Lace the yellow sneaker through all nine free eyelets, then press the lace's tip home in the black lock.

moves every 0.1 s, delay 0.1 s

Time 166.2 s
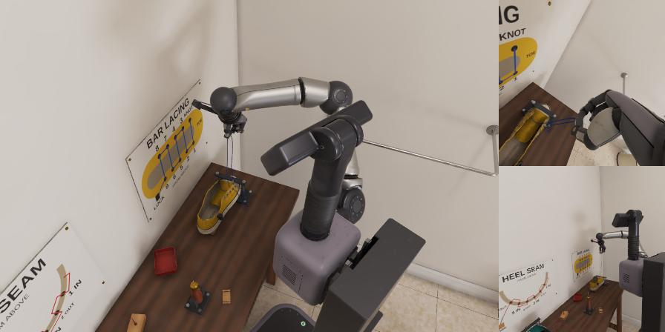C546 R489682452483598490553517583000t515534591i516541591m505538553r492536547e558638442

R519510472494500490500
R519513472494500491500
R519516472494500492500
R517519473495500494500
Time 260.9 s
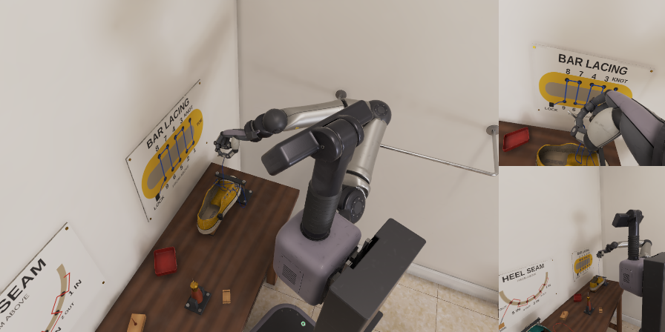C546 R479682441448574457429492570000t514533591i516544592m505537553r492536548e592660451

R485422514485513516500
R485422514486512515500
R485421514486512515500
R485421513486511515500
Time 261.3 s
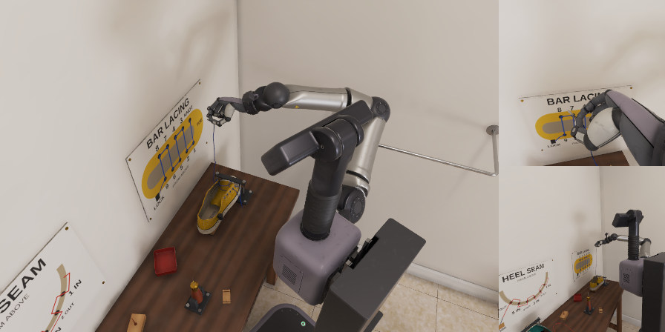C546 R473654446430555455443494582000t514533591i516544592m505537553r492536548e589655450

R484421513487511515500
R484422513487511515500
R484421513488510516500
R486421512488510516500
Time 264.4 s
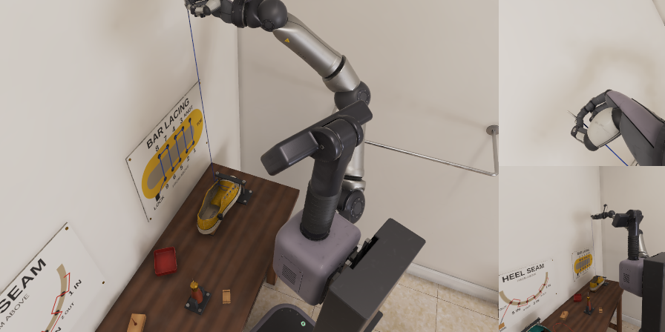C546 R465583455406502466466504594000t514533590i516544592m505537553r492536548e567634438

R499492498
R499492498
R499492498
R500491497
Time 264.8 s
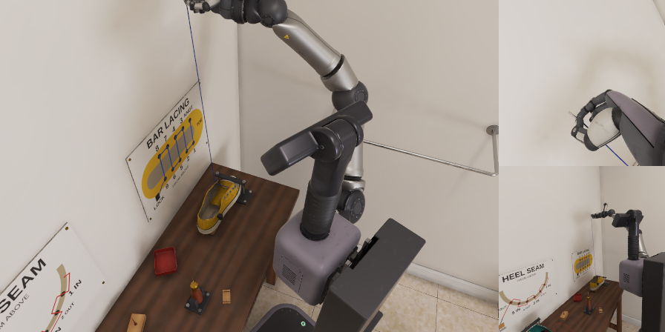C546 R465581455406502466466504594000t514534590i516544592m505537553r492536548e565633437

R500492497
R500492497
R499495498
hold
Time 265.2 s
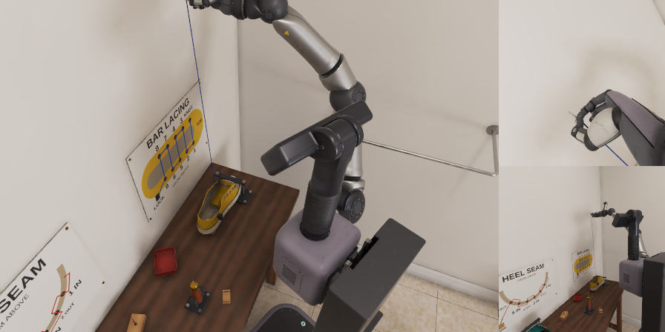C546 R465578455406502466466504594000t514534590i516544592m505537553r492536548e564633436

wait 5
R500498497
hold
hold
Rt503513493i503487490r500501499
hold
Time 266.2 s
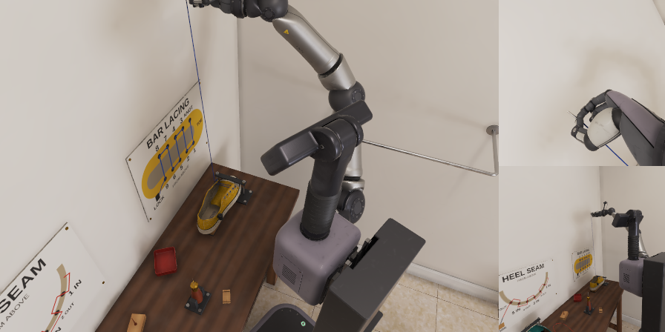C546 R465578455406502466466504594000t514534590i516544592m505537553r492536547e563632436

hold
R500507498
R499517498501501500500e515503503
R495533500505501500500e522507507
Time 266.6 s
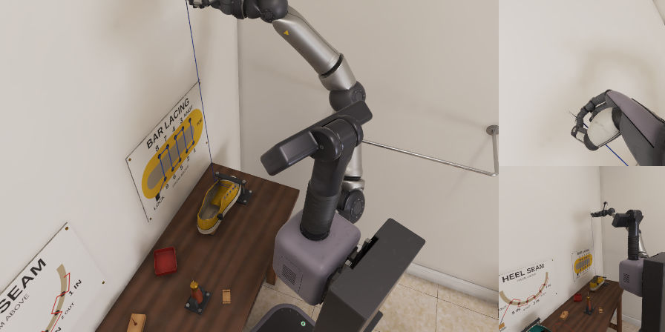C546 R465580454406501466466504594000t514534590i516544592m505537553r492537547e566633436

R490547503510501499500
R486559505519499499500
R485566505525498499500e520522522
R486572504528495499500
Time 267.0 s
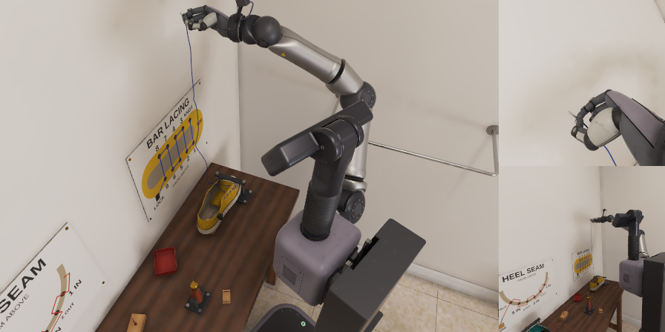C546 R461599456406508468467486593000t514534590i516544592m505537553r492537547e574638441

R487576503529492499500
R487578503528489499500
R487578503526487499500
R487579503526486499500
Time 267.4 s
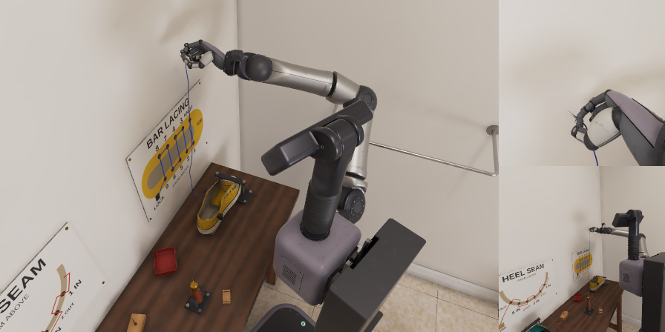C546 R457626458410521462457457579000t514534590i516544592m505537553r492537547e577649450

R489579502526485500500
R492579501527483500500
R495579500528482500500
R498578499529481499500
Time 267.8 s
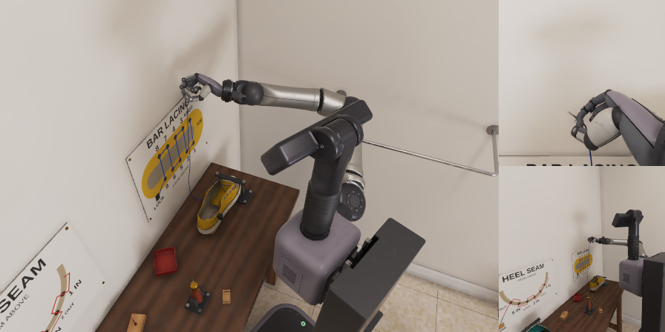C546 R454654459418534454444435552000t514534590i516544592m505537553r492537547e575665459

R499578498529481497500
R499576498530480495500
R499573498530480493500
R499569498530480491500
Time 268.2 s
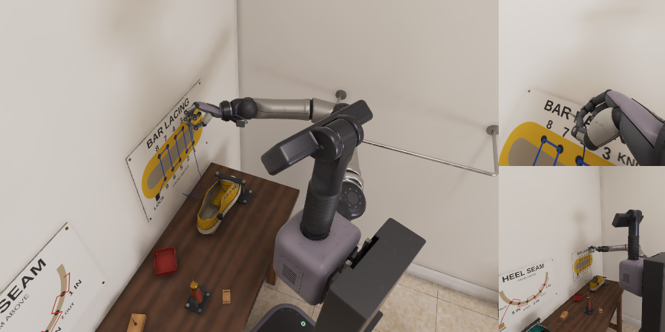C546 R454682459431555453433427512000t514534590i516544592m505537553r492537547e570671462

R499566497530481489500
R500563498530481487500
R501561499529481486500e467491496
R502559501529481486500
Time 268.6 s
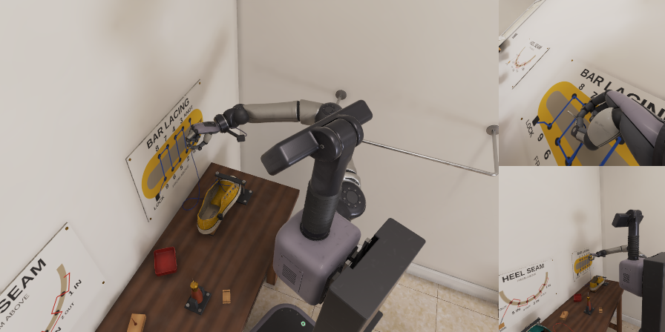C546 R455709459454581465425443466000t514534590i516544592m505537553r492537547e560670462

R503557503528481485500
R504556505527480484500
R505554505526480483500
R505551504525481484500
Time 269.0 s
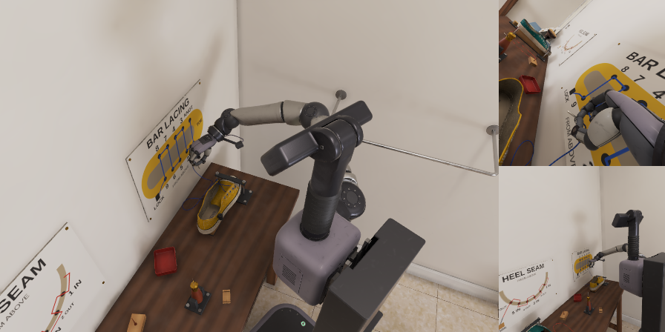C546 R457727461474595483428469438000t514534590i516544592m505537553r492537547e547668459

R505546503522483485500
R504538502517486488500
R504530501512490491500
R504523499507494495500
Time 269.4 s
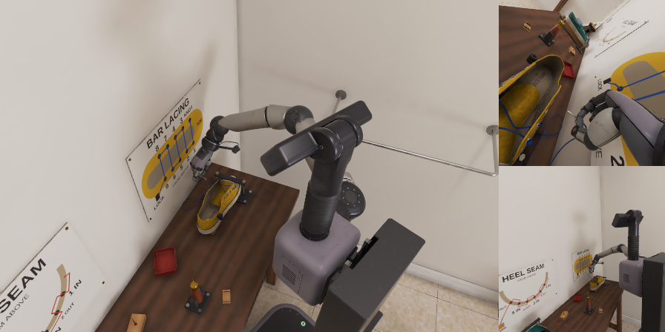C546 R459741463491600501438495421000t514534590i516544592m505537553r492537547e537670456

R503516498504498498500
R502509498
R501504498
hold
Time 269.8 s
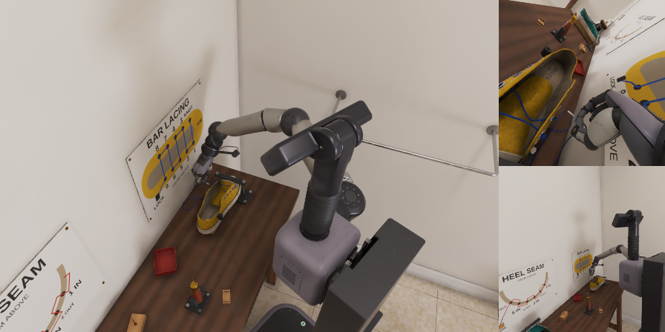C546 R460746463493600504440499420000t514534590i516544592m505537553r492537547e536671456

hold
hold
hold
Ri503486489
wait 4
R500499500
hold
hold
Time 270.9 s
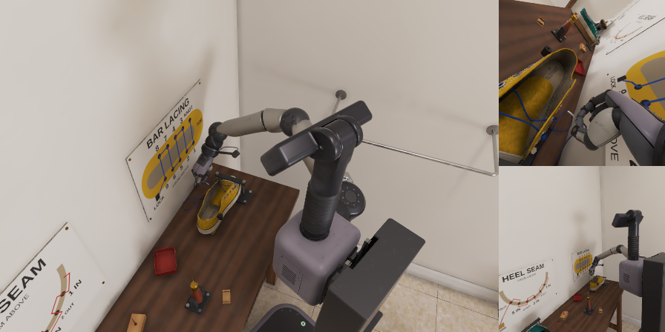C546 R460746463492600504440499420000t514534590i516544592m505537553r492537547e536671456

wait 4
R501499498499499499500
R502500498498499496500
R504501497497498494500
R505502497497498493500t504512493
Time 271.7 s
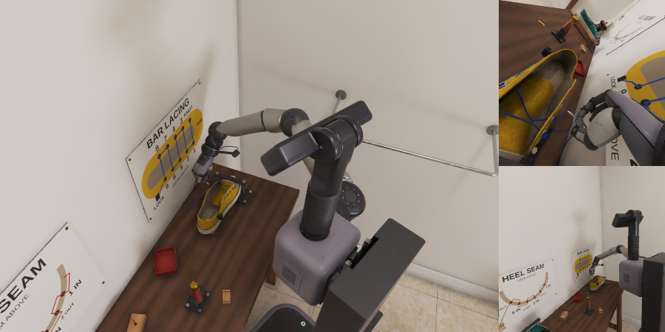C546 R460746463495600503440499420000t514534590i516544592m505537553r492537547e535672456

R505501496497498495500
R505501496
R506501495
R506501495500500499500
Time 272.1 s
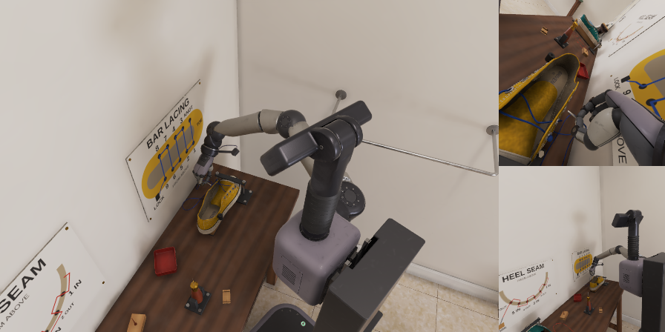C546 R462747462500600499442500419000t514534590i516544592m505537553r492537547e534672456

R506500495500500499500
R506500495500500499500
R506500495499500498500
R506501495
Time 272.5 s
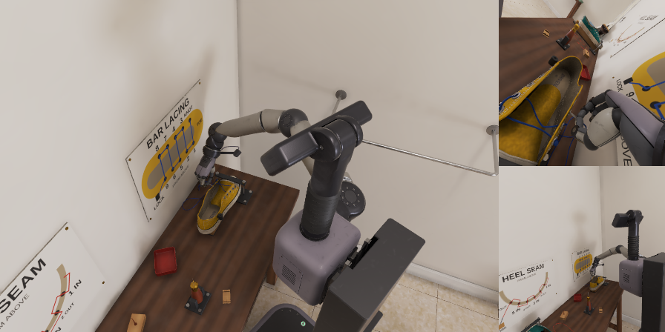C546 R464747461501600499442500418000t514534590i516544592m505537553r492537547e536671456

R505501496499500498500
R505501496
R503500496499500499500
hold
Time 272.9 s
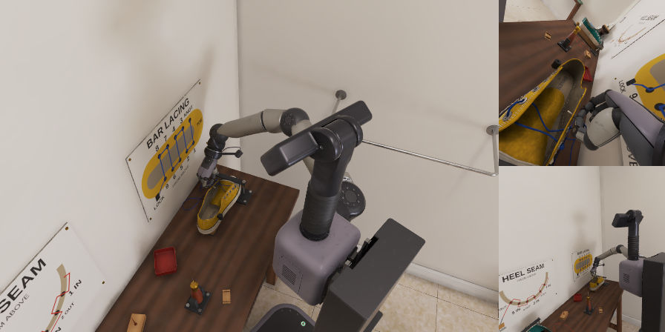C546 R466748460503600498442500418000t514534590i516544592m505537553r492537547e536671456

hold
hold
Rt502506497i501492495
Rt500501500i500499500
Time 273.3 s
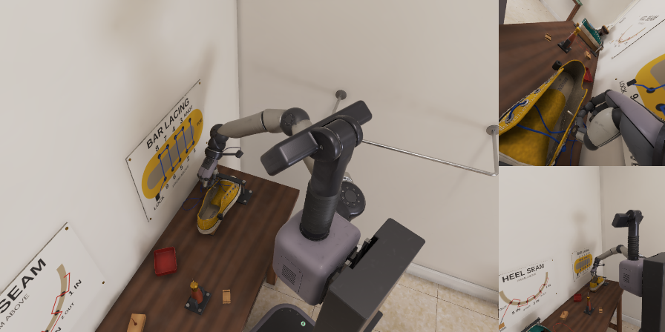C546 R466748460504600497442500419000t514534590i516544592m505537553r492537547e536671456

Rt500498500i500502500
Rt499497500i498503500
R501499499t500496500i499505500
Rt500493500i499509500m500499502r500499502
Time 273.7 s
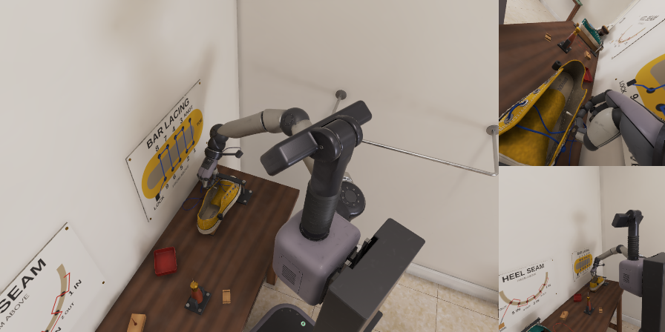C546 R466748459504600497442500418000t514532590i516545592m505537553r492537547e536671456

Rt500492501i499507500m500500505r500499504
Rt500493500m500499507r500499504
Rt500495500m500499506r500499505
Rm500500505r500499504
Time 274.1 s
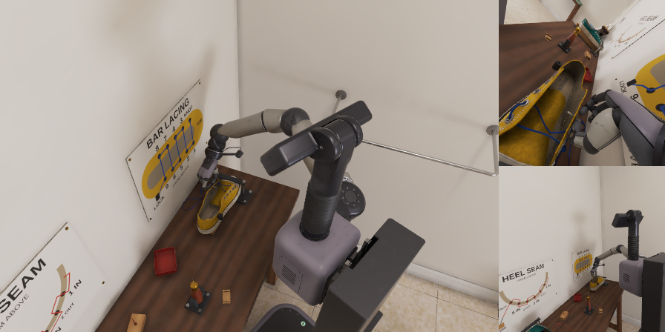C546 R466748460504600497442500418008t514524591i515553592m505536558r492535550e536671456

Rt500501500r500499504
Rt500503500r500499503
hold
hold
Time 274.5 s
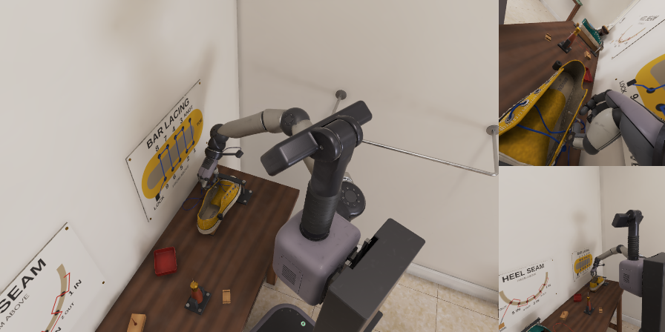C546 R466748460504600497442500418008t514524591i515553592m505537562r492534555e536671456

R499500499
R496501501501502500500
R494501502501503500500
R494501503501504501500
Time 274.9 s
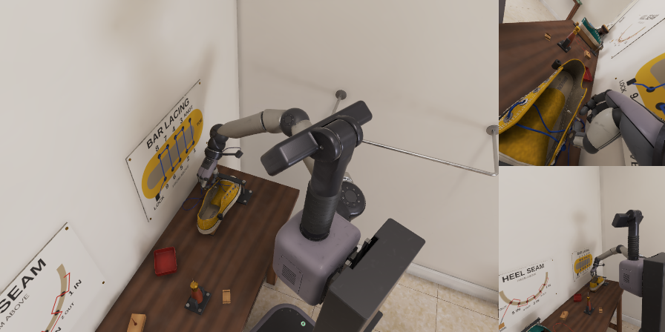C546 R465748460504600498441500420007t514525590i515553592m505537562r492534555e536671456

R495501501
R497500500
R499499499500501500500
R500499499
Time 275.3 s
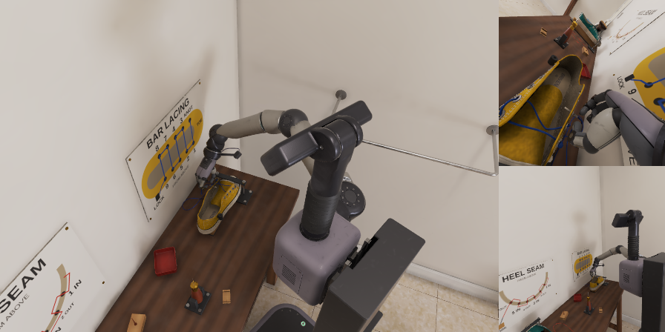C546 R464749461503600498439500421007t514525590i515553592m505537562r492534555e535672456

hold
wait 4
Rt500503500i500495500
hold
Rt500503500i500494500
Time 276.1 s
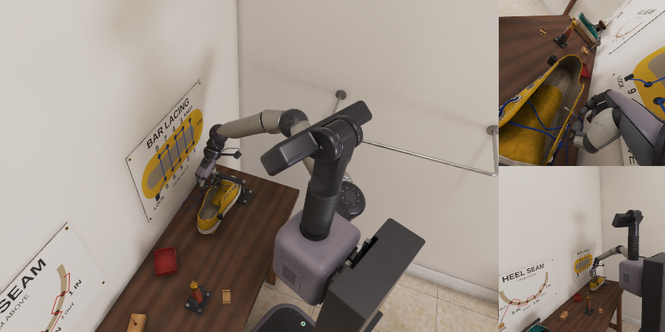C546 R464749461503600498438500421004t514527591i515550592m505537562r492534555e535672456

Rt500502500i501494500
Rt500503500i501494499
Rt500503500i501494499
Rt500504500i501495499
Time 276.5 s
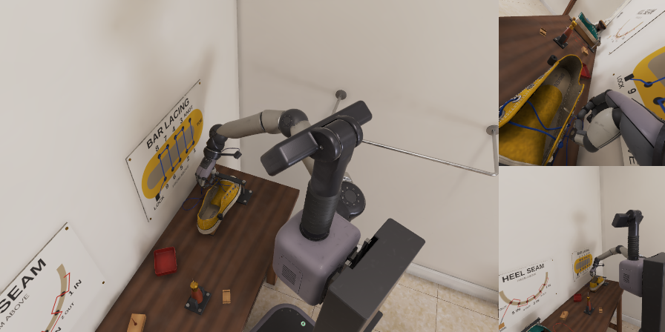C546 R464749461503600498438500421000t514530591i516543592m505537562r492534555e535672456

Rt500504500i500496499
Rt500504500i500497499
Rt500505500
Rt500505499
